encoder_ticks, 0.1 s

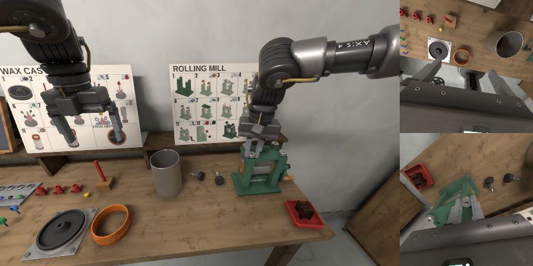R joints 134 25 -120 103 -72 36 0, 508 -218 185, 0 0 -100, 29 96 0, 21. L joints 148 22 -126 97 -76 51 154, 486 227 293, 0 0 -100, 0 -100 0, 110. Torso joints 599. Base. Camera 139 -9 498, 85 -8 -52, -10 -100 0
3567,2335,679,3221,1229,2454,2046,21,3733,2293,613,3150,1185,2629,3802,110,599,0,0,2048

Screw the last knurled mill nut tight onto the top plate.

3564,2336,685,3220,1224,2452,2426,12,3733,2292,613,3149,1185,2629,3801,110,599,0,0,2048
